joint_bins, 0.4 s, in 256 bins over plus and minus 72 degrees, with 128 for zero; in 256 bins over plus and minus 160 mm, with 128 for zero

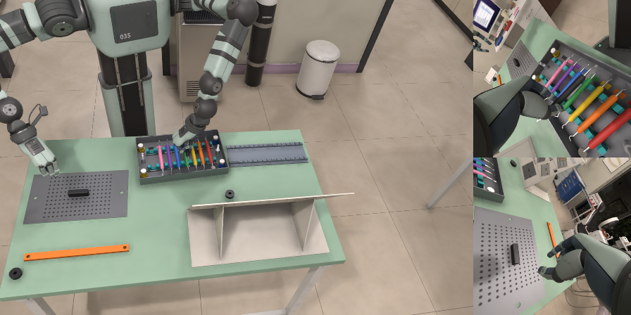R joints 158 102 25 120 60 10 -90, 414 -368 141, 0 0 -100, 94 33 0, 13, tips 12 21 104, 12 58 106, 5 37 62, -8 33 55. L joints 111 10 39 95 19 -25 -106, 446 36 82, 7 23 -97, 29 93 25, 0, tips 13 -31 105, 13 -50 106, 5 -37 54, -8 -35 49. Torso joints 833. Base. Camera 1203 -308 1048, -52 38 -77, 48 87 11

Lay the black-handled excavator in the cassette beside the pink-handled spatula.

128 128 128 128 128 128 129 41 128 128 128 128 128 128 128 128 128 128 128 128 122 109 138 122 131 137 145 0 128 128 128 128 128 128 128 128 128 128 128 128 128 128 128 128
